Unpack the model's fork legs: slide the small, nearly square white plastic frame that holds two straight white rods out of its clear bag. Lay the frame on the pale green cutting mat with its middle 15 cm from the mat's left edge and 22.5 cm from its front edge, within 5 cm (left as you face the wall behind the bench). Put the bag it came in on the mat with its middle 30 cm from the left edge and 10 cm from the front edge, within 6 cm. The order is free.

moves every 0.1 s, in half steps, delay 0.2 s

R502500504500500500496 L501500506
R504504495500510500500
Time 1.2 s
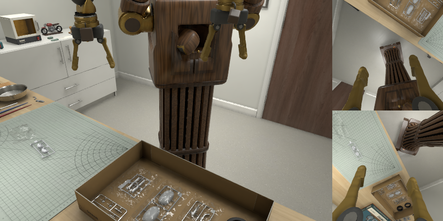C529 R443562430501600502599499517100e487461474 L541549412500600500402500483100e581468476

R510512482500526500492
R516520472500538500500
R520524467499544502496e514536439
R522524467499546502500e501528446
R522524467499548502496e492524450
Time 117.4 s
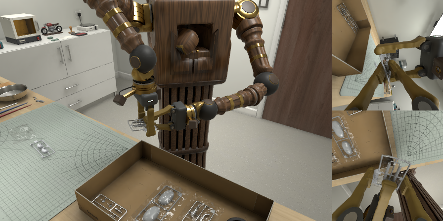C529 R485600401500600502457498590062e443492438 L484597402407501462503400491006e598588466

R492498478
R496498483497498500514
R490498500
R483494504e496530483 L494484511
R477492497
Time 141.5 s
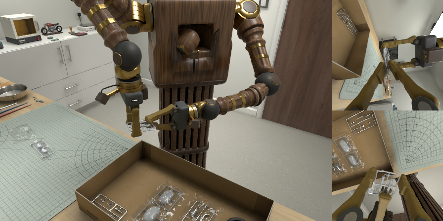C529 R476596394500600500464500593053e435492441 L485595399408500461504400491006e598588466

hold
hold
hold
hold
hold
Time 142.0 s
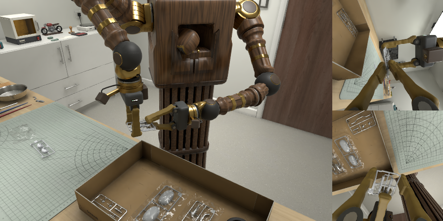C529 R476596394500600500464500593052e435492441 L485595399408500461504400492005e598588466

R499498504
hold
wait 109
L500500503500500500513
hold
hold
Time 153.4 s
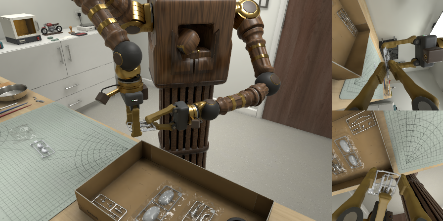C529 R476596394500600500464500593052e435491441 L485595399408500461504400492005e598588466

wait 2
L507496501
L515498497
L526496488
L528496479
L526494472
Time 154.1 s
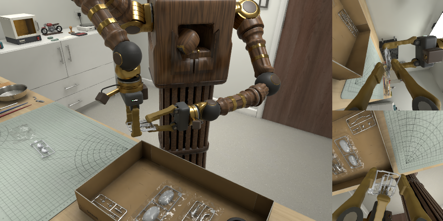C529 R476596394500600500464500593052e435492441 L487595399408500461504400492019e599588466

L519496471
L512494479
L506496489
hold
hold
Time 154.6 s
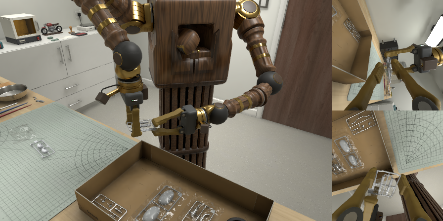C529 R476596394500600500464500593052e435492441 L491595393408500461504400492019e600587465

hold
L499498504500498500493
L502498504500500500481
hold
hold
hold
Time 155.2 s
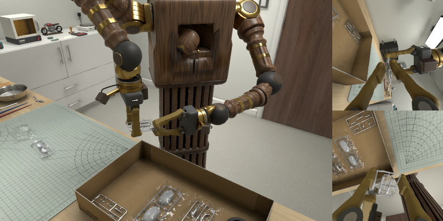C529 R476596394500600500464500593052e435491441 L492595393408500461504400492005e600587465

hold
hold
hold
hold
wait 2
R497498503
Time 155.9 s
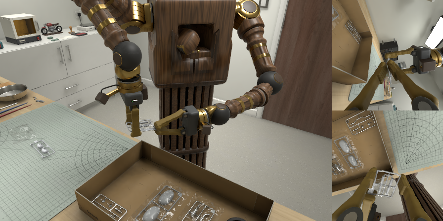C529 R476596394500600500464500593051e435492441 L493595392408500461504400492002e600587465

R496498502
R492498501
R492498501 L496496505
R489496501
R489496501
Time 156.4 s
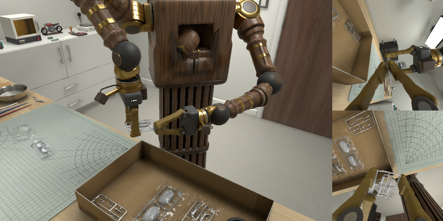C529 R475596394500600500464500593051e434492441 L492595393408499461504400492002e600587465

R487496500
R487498500
R490498500
hold
hold
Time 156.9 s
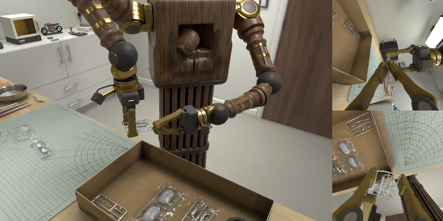C529 R473596393500600500464500593051e433492441 L492595393408499461504400492002e600587465

hold
R495498503
R492498501
R489498501
R487498500
R486498501
R486498499
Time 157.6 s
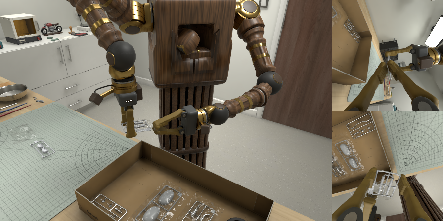C529 R472596393500600500464500593051e432492442 L491595393408499461504400492002e599587465

R486498499
R486498499
hold
hold
R493498505
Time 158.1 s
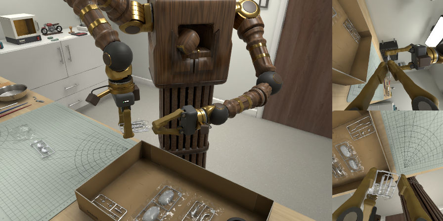C529 R471596392500600500464500593051e431493442 L491595393408499461504400492002e599587465

hold
hold
hold
hold
hold
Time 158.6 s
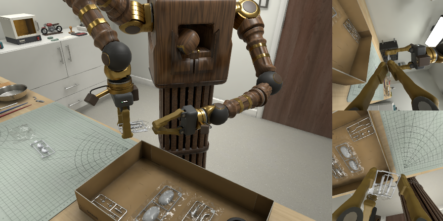C529 R470596392500600500464500593051e431493442 L491595393408499461504400492002e599587465

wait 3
R492498504
R489498504
R486498504e501528483
R485498503e501528483
R485498503
R486498501
R486498501
R486498501
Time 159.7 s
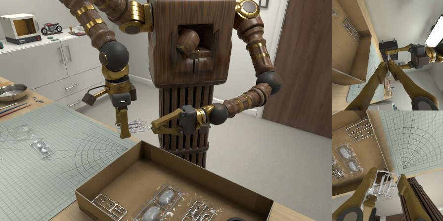C529 R468596392500600500464500593051e429494443 L491595393408499461504400492002e599587465

hold
hold
hold
hold
hold
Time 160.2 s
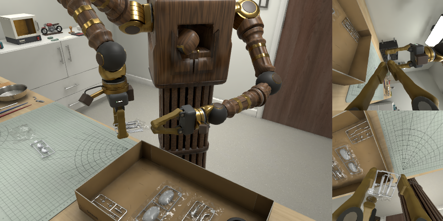C529 R467596392501600500464500593051e428494443 L490595393408499462504400492002e599587465

R495498503
hold
R496498507
R499498514
R499500523
R500500528
R499500530
R497500532
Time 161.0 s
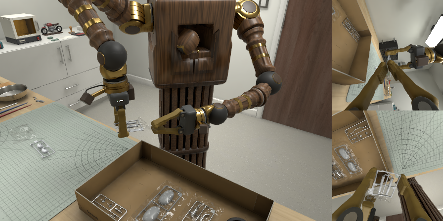C529 R467596393500600500464500593051e428493444 L490595393408499462504400492002e599587465

R495500532
R493502531
R491502529
R490500528
R491500526
